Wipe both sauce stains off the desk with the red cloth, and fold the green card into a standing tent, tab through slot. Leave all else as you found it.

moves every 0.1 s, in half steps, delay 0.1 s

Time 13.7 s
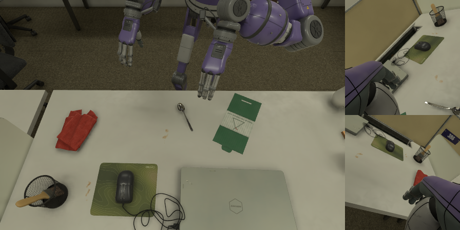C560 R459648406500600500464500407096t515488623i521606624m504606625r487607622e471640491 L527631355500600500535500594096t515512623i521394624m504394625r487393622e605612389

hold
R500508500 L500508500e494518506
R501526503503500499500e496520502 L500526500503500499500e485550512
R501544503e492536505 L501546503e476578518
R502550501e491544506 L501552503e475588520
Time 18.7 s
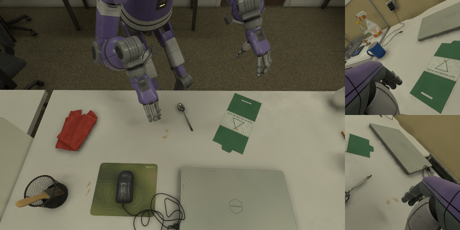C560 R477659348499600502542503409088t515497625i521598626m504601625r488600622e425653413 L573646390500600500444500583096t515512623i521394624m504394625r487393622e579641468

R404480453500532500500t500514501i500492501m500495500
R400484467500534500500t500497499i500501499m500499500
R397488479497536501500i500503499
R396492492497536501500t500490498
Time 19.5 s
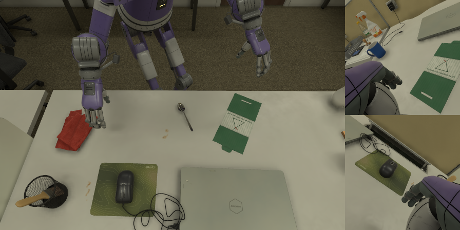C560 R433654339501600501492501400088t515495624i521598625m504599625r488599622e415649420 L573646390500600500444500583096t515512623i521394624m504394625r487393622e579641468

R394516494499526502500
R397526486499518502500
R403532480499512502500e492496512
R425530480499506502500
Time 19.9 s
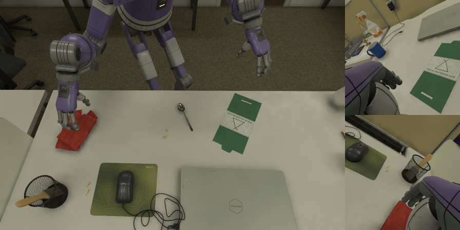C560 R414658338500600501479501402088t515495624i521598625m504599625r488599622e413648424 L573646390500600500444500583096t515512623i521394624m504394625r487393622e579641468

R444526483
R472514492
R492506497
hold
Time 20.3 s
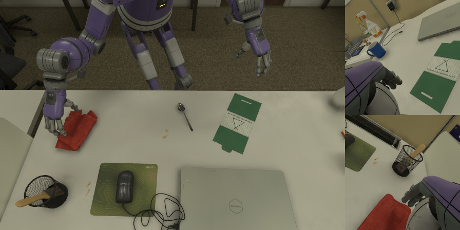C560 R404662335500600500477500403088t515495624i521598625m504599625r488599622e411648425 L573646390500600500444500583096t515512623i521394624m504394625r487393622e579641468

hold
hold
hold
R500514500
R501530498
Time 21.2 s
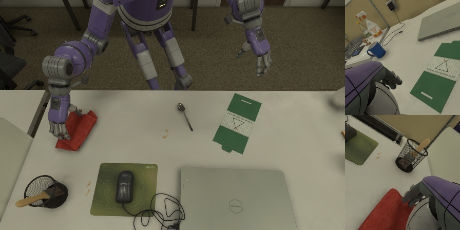C560 R404671335500600500477500403088t515495624i521598625m504599625r488599622e414649428 L573646390500600500444500583096t515512623i521394624m504394625r487393622e579641468

R500520500
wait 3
R500500500
R500504500
R500506500
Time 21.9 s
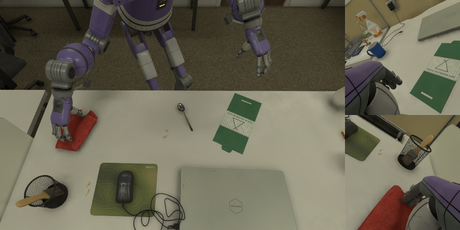C560 R404674335500600500477500403088t515495624i521598625m504599625r488599622e415650429 L573646390500600500444500583096t515512623i521394624m504394625r487393622e579641468

R500508500
R500508500t500504500i500496500m500497500r500497500
R500508500t500506500i500494500m500495500r500495500
R500508500t500506500i500494500m500495500
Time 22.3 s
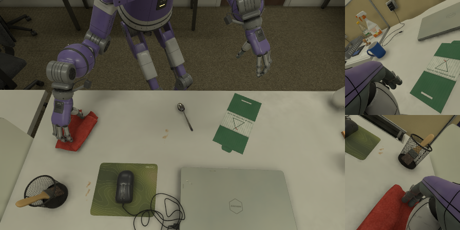C560 R404675335500600500477500403085t515497624i521597625m504598625r488598622e415650429 L573646390500600500444500583096t515512623i521394624m504394625r487393622e579641468

R501508503501500498500t500506500i500494500m500495500r500495500
R501508503t500506500i500493500m500495500r500495500
Rt500506500i500493500m500495500r500495500
Rt500506500i500493500m500494500r500495500
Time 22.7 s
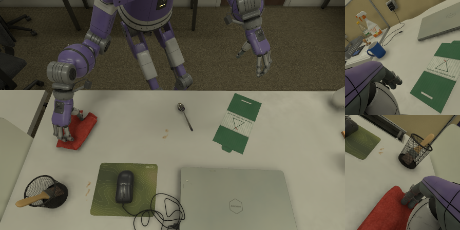C560 R404675335500600499477499403075t515503624i521592625m504593625r488593622e416650429 L573646390500600500444500583096t515512623i521394624m504394625r487393622e579641468

R501508503t500506500i500493500m500495500r500495500
Rt500506501i500493501m500495501r500495500
R499508502i500493501m500495501r500495500
Rt500505500m500495500r500495500
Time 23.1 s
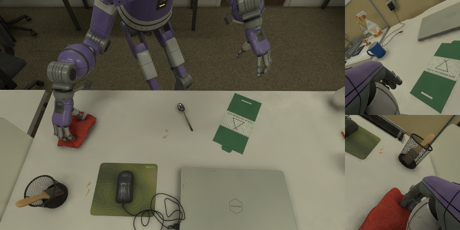C560 R404676335500600499477499403062t515509625i521585625m504588625r488586622e416650429 L573646390500600500444500583096t515512623i521394624m504394625r487393622e579641468

R501510503t500503500m500495500r500495500
R501510503i500495500m500495501r500495500
Rt500503500m500495501r500495500
Rr500495500
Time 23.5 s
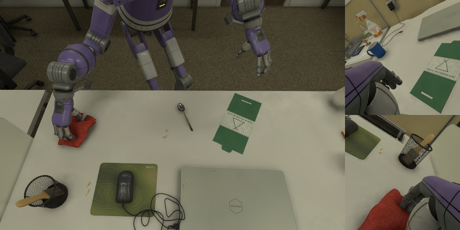C560 R404676334500600499477499403055t515512625i521582626m504583625r488581622e416650429 L573646390500600500444500583096t515512623i521394624m504394625r487393622e579641468

Rt500504500i500495500m500495500r500495500
Rt500504500i500495500m500495500r500495500
Rt500504500i500495500m500495500r500495500
Rt500504500i500494500m500495500r500495500
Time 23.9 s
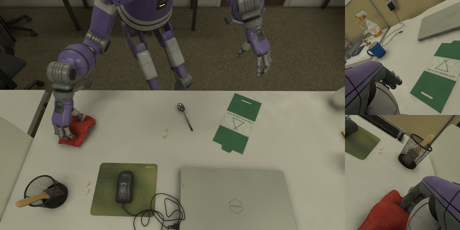C560 R404676334500600499477499403048t515516625i521578626m504579625r488575622e416650429 L573646390500600500444500583096t515512623i521394624m504394625r487393622e579641468

Rt500505500i500494500m500495500r500495500
Ri500494500m500495500r500495500
Rt500505499i500493499m500495500r500495500
Rt500505499i500493499m500495500r500495500
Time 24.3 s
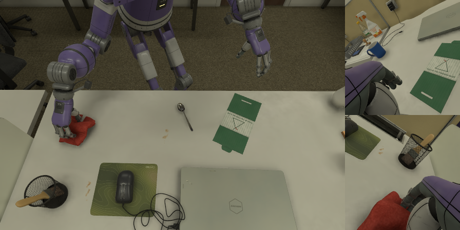C560 R404676334500600499477499403039t515519625i521573626m504574625r488569622e416650429 L573646390500600500444500583096t515512623i521394624m504394625r487393622e579641468

Rt500505500i500494500r500495500
R501508503i500495500m500496500r500495500
Rt500504500i500495500m500496501r500495500
R501510503t500506500i500493500r500494500
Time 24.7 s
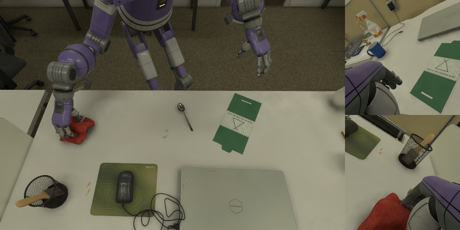C560 R404676334500600499477499403032t515522625i521569626m504570625r488565622e416650429 L573646390500600500444500583096t515512623i521394624m504394625r487393622e579641468

Rt500507500m500496501r500494500
Ri500493500m500495500r500494499
R501510503t500503499i500497499m500495500r500493499
Rm500494500r500493499
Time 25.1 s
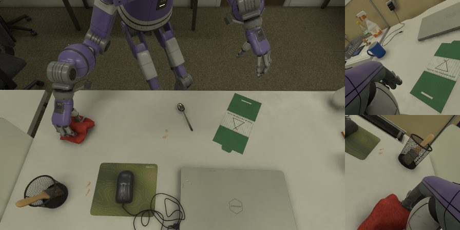C560 R404675334500600499477499403026t515524625i521565627m504565626r488559622e416650429 L573646390500600500444500583096t515512623i521394624m504394625r487393622e579641468

R501510503m500494500
R501508503m500494500r500494499
Rt500512498i500495499m501497499r500502499
Rt502528492i500486496m501493497
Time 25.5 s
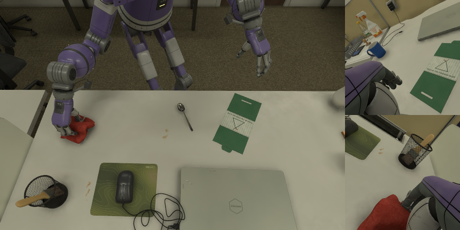C560 R404675334500600499477499403026t515522625i521564625m503562626r487555622e415650429 L573646390500600500444500583096t515512623i521394624m504394625r487393622e579641468

R501510503t504542482i499478491m501489494
Rt505544479i499476490m501487494r500499500
hold
Rr500497500
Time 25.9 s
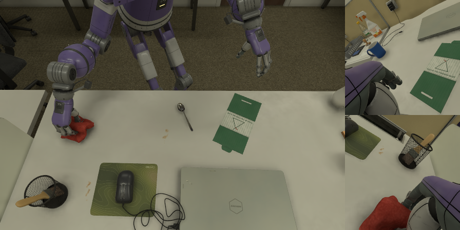C560 R404676335500600499477499403016t515529624i524559624m505560625r487558622e415650429 L573646390500600500444500583096t515512623i521394624m504394625r487393622e579641468

Rt504542480m500486495r500496499
hold
Rt504543479i493479491m499485494r500496499
Rr500495499
Ri495477490
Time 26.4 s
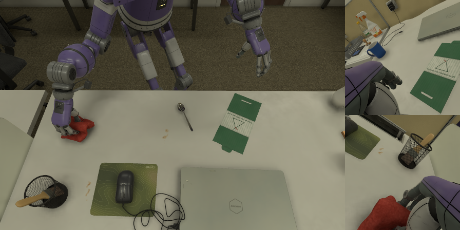C560 R405675334500600499477499403015t515530624i520560625m504560625r487557622e416650429 L573646390500600500444500583096t515512623i521394624m504394625r487393622e579641468

Ri503475490m502485494
R498498499500500500500t507543479i503475489
R500478500503500499500r502492497
R501456503t506544478m501485493
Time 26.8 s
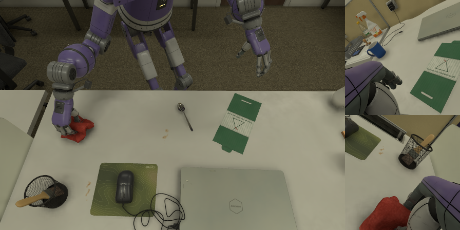C560 R405675334500600499477499403015t515529624i518559625m504559625r486556622e415650429 L573646390500600500444500583096t515512623i521394624m504394625r487393622e579641468

R507428500i500475489
R524412496500498500500
R556424491500492500500r501494497
R584452488501488498500t505545478i498475488m500485493
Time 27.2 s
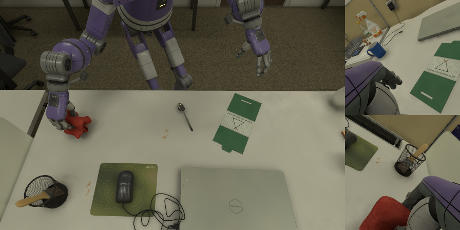C560 R408660334500600499479499402015t516529624i522559626m504559626r488554622e411647422 L573646390500600500444500583096t515512623i521394624m504394625r487393622e579641468

R600480486501486498500
R605494484500484500500i498474488m501485493
R609500487500484500500t505545477m502485493
R608500491501484498500
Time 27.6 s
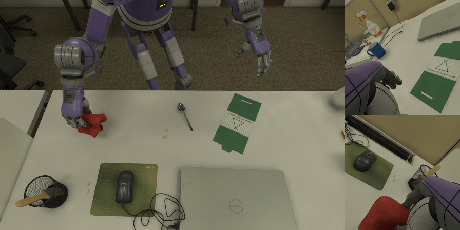C560 R428656331500600500489500401014t516529625i520559626m503558625r488553621e415649415 L573646390500600500444500583096t515512623i521394624m504394625r487393622e579641468

R612498500501484498500m502484493
R607500507500484500500
R609500515500482500500t504545477
R607500522501482498500
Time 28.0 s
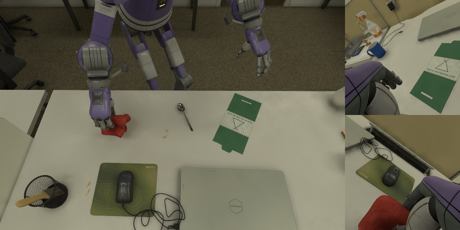C560 R448656331500600500499500400014t518529625i520559626m505558626r488553621e420650410 L573646390500600500444500583096t515512623i521394624m504394625r487393622e579641468

R604500531501484498500
R605500537501484498500
R603502540501484498500
R598508539501484498500
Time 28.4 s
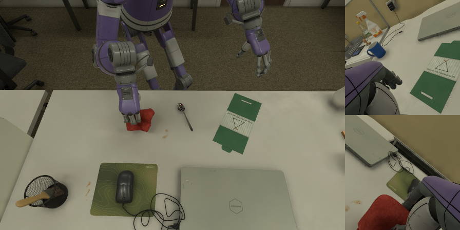C560 R473656338500600500513500401014t519529625i520560626m506557626r488552621e430653406 L573646390500600500444500583096t515512623i521394624m504394625r487393622e579641468

R578526534500486500500
R558542525500490500500
R531560515501494498500
R515568507i500472487
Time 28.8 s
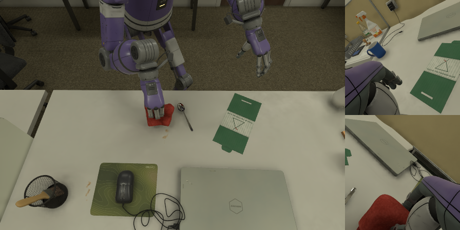C560 R488662344500600500521500402014t520530625i520560626m506557626r488552621e434655410 L573646390500600500444500583096t515512623i521394624m504394625r487393622e579641468

R503566502
R502554501
R500534500500500500500
hold
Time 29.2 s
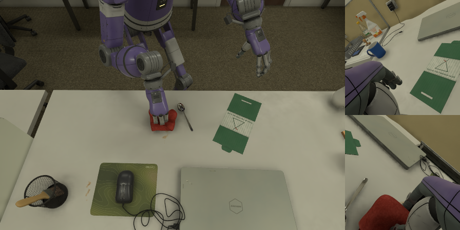C560 R489673345501600501522500402013t520529625i520559626m506557626r488552621e432655415 L573646390500600500444500583096t515512623i521394624m504394625r487393622e579641468

hold
hold
R499506502
R499508502
R503508488501500503500
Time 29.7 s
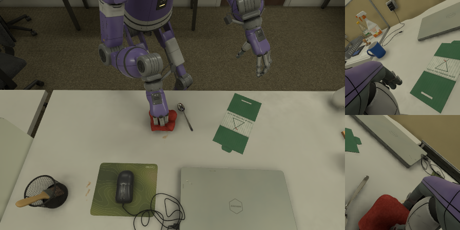C560 R489675345501600500522500402013t520529625i520559626m506557626r488552621e432655416 L573646390500600500444500583096t515512623i521394624m504394625r487393622e579641468

R507510464
R512510437
R516510415
R514510423
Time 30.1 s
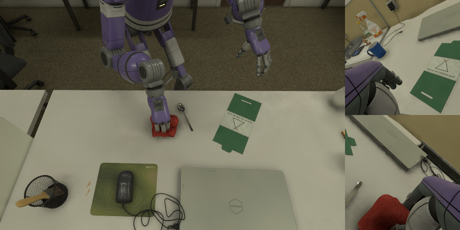C560 R491675334500600500522500402013t520529625i520559626m506556626r488551621e437655407 L573646390500600500444500583096t515512623i521394624m504394625r487393622e579641468

R509508453
R498508503
R489510555
R487510568
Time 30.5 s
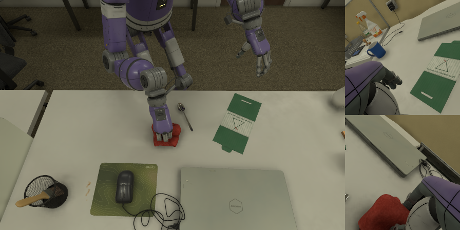C560 R492675333500600500522500402013t520530625i520559626m506557626r488551621e437655406 L573646390500600500444500583096t515512623i521394624m504394625r487393622e579641468

R493510541
R504512491
R514512442
R515512436
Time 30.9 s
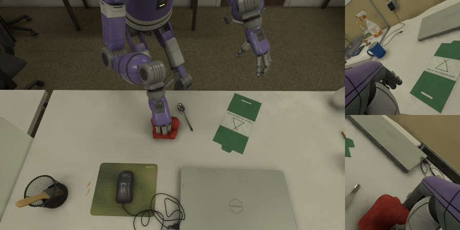C560 R492675333500600500522500402013t520529625i520559626m506556626r488551621e438655406 L573646390500600500444500583096t515512623i521394624m504394625r487393622e579641468

R507512471
R495510523
R486510567
R482510584t501546477
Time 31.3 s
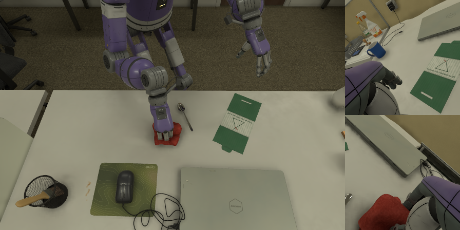C560 R493675332500600499522499402013t520529625i520559626m506557626r488551621e439655404 L573646390500600500444500583096t515512623i521394624m504394625r487393622e579641468

R483510575
R488512552
Ri500472487m499485493
hold
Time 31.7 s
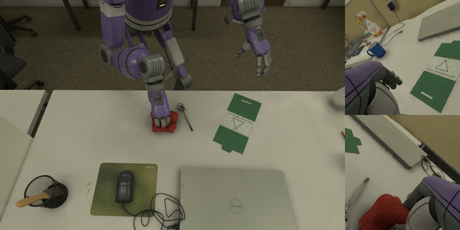C560 R490675344500600499522499402013t520530625i520560626m506557626r488551621e434656415 L573646390500600500444500583096t515512623i521394624m504394625r487393622e579641468

R500510504
Rt502546476
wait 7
R499478502
R497452501
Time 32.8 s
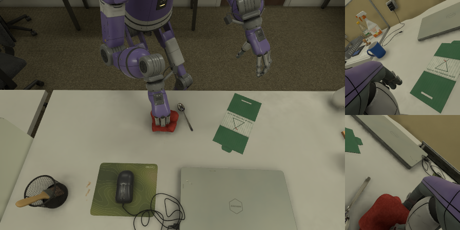C560 R490675345500600499522499402013t520530625i520560626m504557626r488551620e434656415 L573646390500600500444500583096t515512623i521394624m504394625r487393622e579641468

R489422491500502500500m501484492
R477412480502504501500
R454428461503508499500
R432460440503512499500
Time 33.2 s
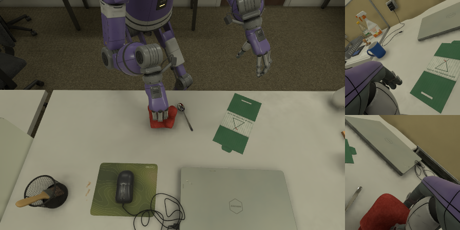C560 R487659342500600500520500402013t520530625i520560626m502556626r488551620e437654405 L573646390500600500444500583096t515512623i521394624m504394625r487393622e579641468

R418484428500514500500i499471487
R416496427499514502500
R416500427500514500500
R417500425502514501500i498471486
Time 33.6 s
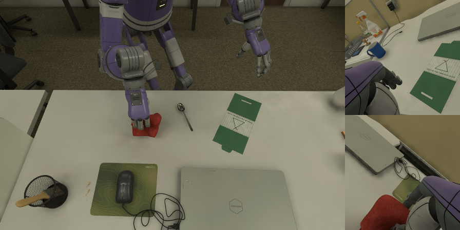C560 R473656330500600501512501401013t519529625i521559626m501556626r488551620e432652401 L573646390500600500444500583096t515512623i521394624m504394625r487393622e579641468

R414500423500516500500t502547475
R414502426499516502500
R416502427499516502500
R414500426499514502500
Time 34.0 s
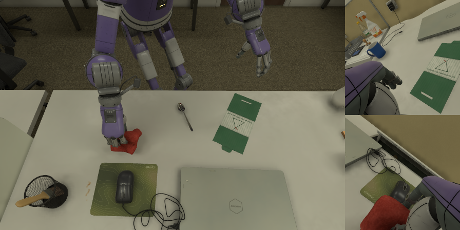C560 R455657314500600501502501400013t519529625i521559626m501556626r488551620e427648395 L573646390500600500444500583096t515512623i521394624m504394625r487393622e579641468

R416502427500514500500
R420508429500514500500
R434526441500512500500
R449544458499510502500
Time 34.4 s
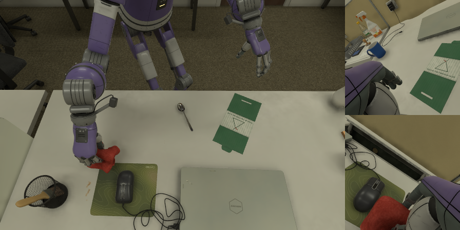C560 R438657299500600502492502400013t518529625i521559626m501556626r488552621e424642387 L573646390500600500444500583096t515512623i521394624m504394625r487393622e579641468

R470560476m504484492
R487570491
R498570499
R502558501
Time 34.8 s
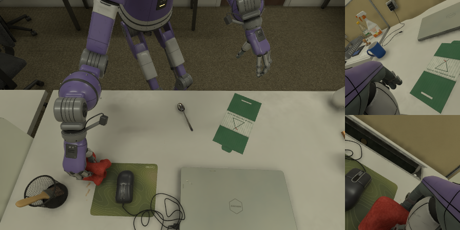C560 R431668293500600502488502401013t520529625i522559626m509557626r488552621e423642387 L573646390500600500444500583096t515512623i521394624m504394625r487393622e579641468

R502536501
hold
hold
hold
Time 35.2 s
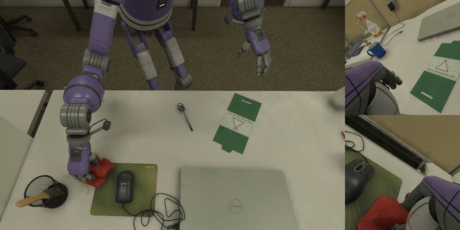C560 R430674293500600501488501401013t520529625i522558626m509556626r488551620e424643388 L573646390500600500444500583096t515512623i521394624m504394625r487393622e579641468

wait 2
R500514488
R497514460
R494512427
R492512405
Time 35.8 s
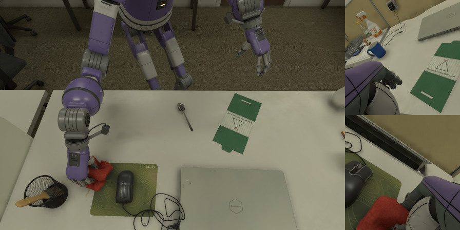C560 R430675285500600501488501401013t520529625i522558626m509556626r488551620e426640382 L573646390500600500444500583096t515512623i521394624m504394625r487393622e579641468

R491512414
R495512449
R501512506
R508510562
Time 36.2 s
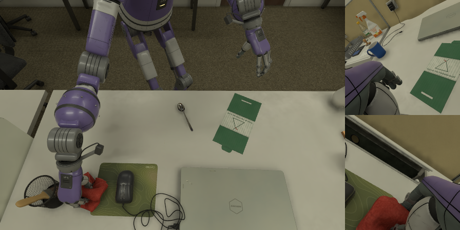C560 R429675275500600501488501401013t520529625i522559626m509557626r488551620e429633373 L573646390500600500444500583096t515512623i521394624m504394625r487393622e579641468

R508512576
R505512551
R498514492
R492516438
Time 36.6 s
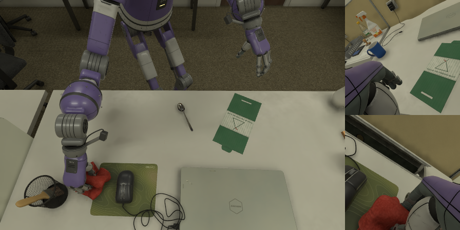C560 R429675283500600500488500401013t520529625i522558626m509556626r488551620e426639380 L573646390500600500444500583096t515512623i521394624m504394625r487393622e579641468

R491514430
R494514465
R500512522
R508512572
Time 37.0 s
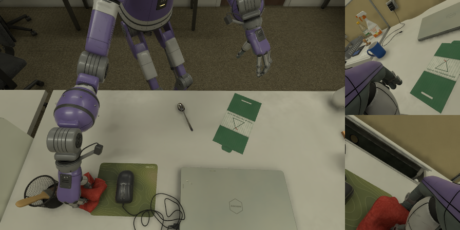C560 R428675274500600501488501401013t520529625i522559626m509556626r488551620e429632372 L573646390500600500444500583096t515512623i521394624m504394625r487393622e579641468

R511514593
R512514589
R509514560
R504514531
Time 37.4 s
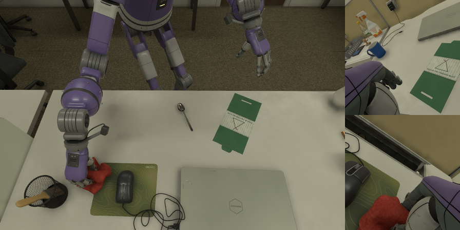C560 R430675291500600499487499401013t520529625i522559626m509557626r488551620e423643388 L573646390500600500444500583096t515512623i521394624m504394625r487393622e579641468

hold
R503514507
hold
R502514489
R501516458503500499500
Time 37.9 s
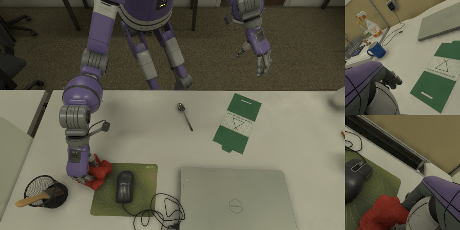C560 R430675292500600500487500401013t520529625i522559626m509557626r488551620e423643388 L573646390500600500444500583096t515512623i521394624m504394625r487393622e579641468

R500516426
R499516402
R498516392
R498514389
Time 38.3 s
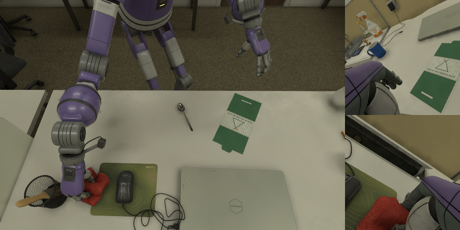C560 R429675273500600501488501401013t520529625i522558626m509556626r488551620e430631371 L573646390500600500444500583096t515512623i521394624m504394625r487393622e579641468

hold
R502512508
R503512566
R503514592
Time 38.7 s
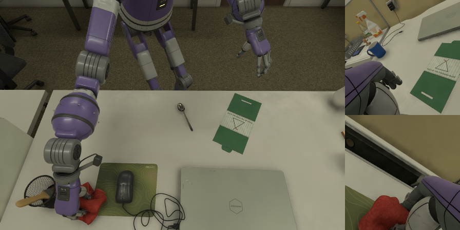C560 R429675268500600500488500401013t520529625i522559626m509556626r488551620e433625364 L573646390500600500444500583096t515512623i521394624m504394625r487393622e579641468

hold
R503516492
R504518434
R505516411
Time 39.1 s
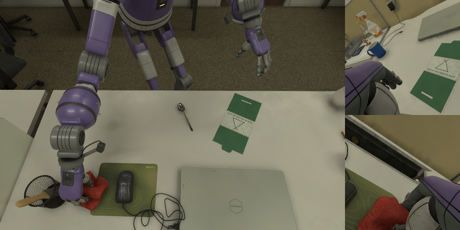C560 R429675271500600500487500401013t520529625i522558626m509556626r488551620e430630369 L573646390500600500444500583096t515512623i521394624m504394625r487393622e579641468

R504516450
R503514521
R502512578
R502514604
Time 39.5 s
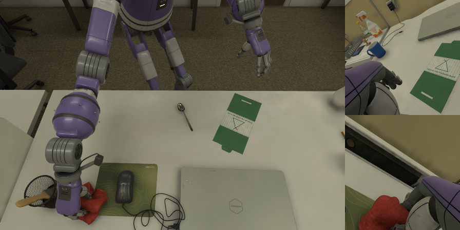C560 R430675271500600500487500401013t520529625i522559626m509557626r488551620e430630369 L573646390500600500444500583096t515512623i521394624m504394625r487393622e579641468

R502514608
R502514604
R503514580
R501514546
